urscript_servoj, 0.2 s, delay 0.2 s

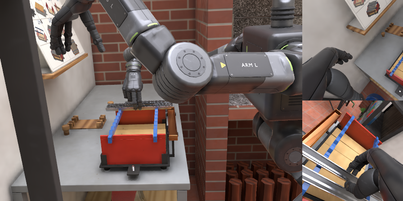R joints 54 42 -37 91 89 -94 -52, 466 -216 976, 0 -6 -100, 1 100 -6, 18, tips 15 27 124, 24 60 126, 6 60 125, -11 43 56, -22 42 50. L joints 94 25 -39 70 72 -103 16, 561 156 1268, -11 -16 -98, -90 43 3, 96, tips 15 12 123, 21 -106 124, 4 -106 125, -13 -107 122, -28 -104 102. Torso joints 325. Base. Camera 351 899 1364, 5 -95 -31, -100 -4 -5
servoj([0.9393, 0.7336, -0.6442, 1.5902, 1.5604, -1.6445, -0.9097]) # right
rq_move(208) # right
set_thumb([0.015, 0.027, 0.124]) # right
set_index([0.024, 0.060, 0.126]) # right
set_middle([0.006, 0.060, 0.125]) # right
set_ring([-0.011, 0.043, 0.056]) # right
set_little([-0.022, 0.042, 0.050]) # right
servoj([1.6408, 0.4378, -0.6769, 1.2138, 1.2485, -1.7901, 0.2799]) # left
rq_move(0) # left
set_thumb([0.015, 0.012, 0.123]) # left
set_index([0.021, -0.106, 0.124]) # left
set_middle([0.004, -0.106, 0.125]) # left
set_ring([-0.013, -0.107, 0.122]) # left
set_little([-0.028, -0.104, 0.102]) # left
set_torso([0.325])
set_base([0.000, 0.000, 0.0000])

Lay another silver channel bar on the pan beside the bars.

servoj([0.9604, 0.7426, -0.6333, 1.5886, 1.5780, -1.6691, -0.9046]) # right
rq_move(192) # right
set_thumb([0.015, 0.025, 0.124]) # right
set_index([0.023, 0.063, 0.126]) # right
set_middle([0.007, 0.063, 0.125]) # right
set_little([-0.022, 0.041, 0.051]) # right
set_base([0.000, 0.000, 0.0002])
